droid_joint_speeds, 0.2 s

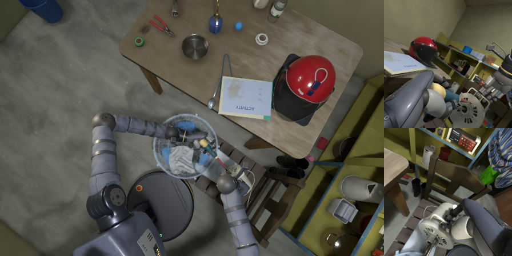R joints 99 -1 -112 81 -100 88 -27, 549 36 888, 10 23 -97, 40 -90 -17, 0, tips 16 43 123, 22 52 126, 6 48 122, -12 46 120, -28 48 109. L joints 23 69 -62 103 50 28 77, 501 215 874, 25 -94 -23, -94 -18 -28, 15, tips 21 -28 123, 24 -60 124, 6 -56 123, -10 -43 56, -22 -41 51. Torso joints 652. Camera 413 237 1897, 5 12 -99, 89 -45 -1

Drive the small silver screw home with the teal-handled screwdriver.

[0.00, 0.00, 0.00, 0.00, 0.00, 0.00, 0.00, 1.00, 0.000, 0.000, 0.000, 0.000, 0.000, 0.000, -0.001, 0.009, 0.005, 0.002, -0.006, -0.003, 0.006, -0.002, 0.001, 0.09, -0.38, -0.03, -0.76, -1.04, 1.28, -0.59, 1.00, 0.000, 0.000, 0.000, 0.000, 0.000, 0.000, 0.000, 0.000, 0.000, 0.000, 0.000, 0.000, 0.000, 0.000, 0.000, 0.000]
